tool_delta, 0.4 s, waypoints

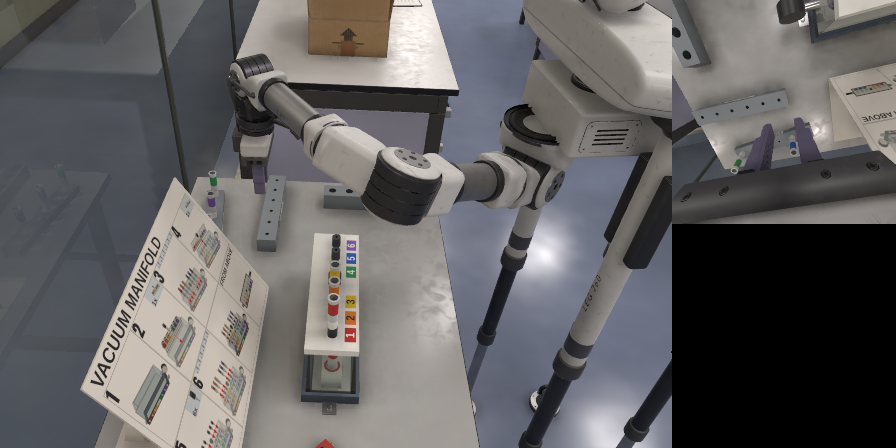R -126 648 904, 1 100 0, -3 0 -100, 28. Base. Camera 827, 2 64 77, 100 -3 0

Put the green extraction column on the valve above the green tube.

R391374539500499500500 B500500500
